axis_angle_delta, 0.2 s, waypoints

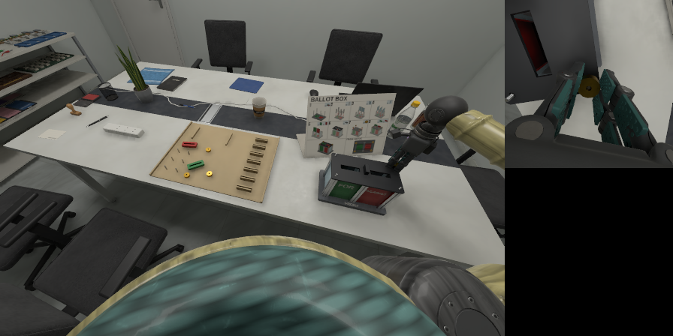R 422 -681 171, 0 0 -100, 54 -84 0, 24. Base. Head -15 51. Camera 123 -25 710, 61 -16 -78, -26 -97 0

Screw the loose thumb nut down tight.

position: 0.0 0.0 0.1; rotation: 0.27 0.09 -0.96 0.2; gripper: 0.0
base: 0.0 0.0 0.0
head: 0.1 0.0
